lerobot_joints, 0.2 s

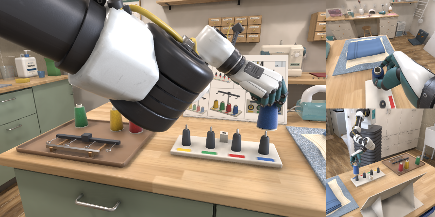R joints 19 56 61 1 -89 137, 328 -803 167, 30 -51 -81, -86 -52 0, 21, tips 15 21 124, 15 70 125, 7 45 62, -10 42 56, -22 42 51. Torso joints 436. Base. Camera -147 -407 317, 94 -22 -28, -23 -97 -2
{"j1.pos": 19.5, "j2.pos": 55.6, "j3.pos": 60.6, "j4.pos": 0.9, "j5.pos": -88.6, "j6.pos": 137.4, "grip.pos": 22, "thumb_x.pos": 14.9, "thumb_y.pos": 21.0, "thumb_z.pos": 124.3, "index_x.pos": 15.1, "index_y.pos": 70.2, "index_z.pos": 125.4, "middle_x.pos": 6.5, "middle_y.pos": 44.6, "middle_z.pos": 62.5, "ring_x.pos": -9.9, "ring_y.pos": 42.2, "ring_z.pos": 56.2, "little_x.pos": -21.8, "little_y.pos": 41.5, "little_z.pos": 50.9, "t1.pos": 435.5, "forward.pos": 0.0, "left.pos": 0.0, "turn_left.pos": 0.0}

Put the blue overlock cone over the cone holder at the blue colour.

{"j1.pos": 18.8, "j2.pos": 55.5, "j3.pos": 60.7, "j4.pos": 0.7, "j5.pos": -88.1, "j6.pos": 138.1, "grip.pos": 6, "thumb_x.pos": 15.9, "thumb_y.pos": 35.4, "thumb_z.pos": 121.4, "index_x.pos": 16.9, "index_y.pos": 55.8, "index_z.pos": 122.2, "middle_x.pos": 6.5, "middle_y.pos": 44.6, "middle_z.pos": 62.4, "ring_x.pos": -10.4, "ring_y.pos": 41.7, "ring_z.pos": 56.9, "little_x.pos": -21.4, "little_y.pos": 41.6, "little_z.pos": 50.7, "t1.pos": 435.5, "forward.pos": 0.0, "left.pos": 0.0, "turn_left.pos": 0.0}
